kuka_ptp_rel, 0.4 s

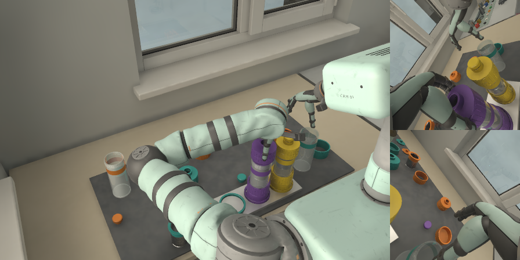R joints 91 86 -89 130 -136 64 -131, 444 -233 200, 0 0 -100, 98 19 0, 81, tips 13 -8 104, 18 85 105, 4 86 106. L joints 80 32 -60 125 89 -112 107, 373 -43 220, 1 0 -100, -86 52 -1, 61, tips 13 2 105, 18 -72 106, 3 -71 105. Torso joints 302. Base. Camera -180 427 886, 69 -33 -65, -45 -89 -3

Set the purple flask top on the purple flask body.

L: PTP_REL {A1 -2.14, A2 -0.41, A3 -1.31, A4 0.05, A5 -3.19, A6 0.95, A7 -0.73}
L: GRIP(45.3)
